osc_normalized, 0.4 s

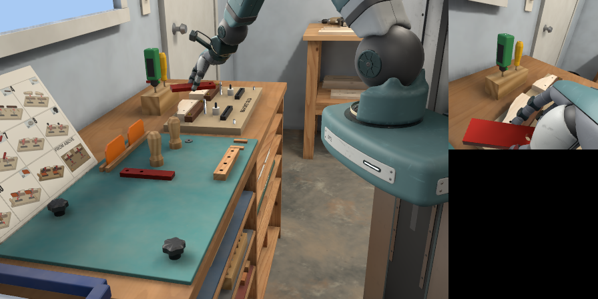R 291 -585 961, 48 -17 -86, -30 -95 2, 12, tips 10 27 123, 24 63 126, 7 45 62. Base. Camera 597 649 1284, -28 -88 -39, -95 32 -3

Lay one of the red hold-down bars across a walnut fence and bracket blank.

[-0.016, -0.071, -0.040, 0.023, -0.007, -0.008, 0.99, 0.017, 0.005, -0.002, -0.005, 0.021, 0.011, 0.000, 0.000, 0.000, -0.007, -0.001, -0.075]
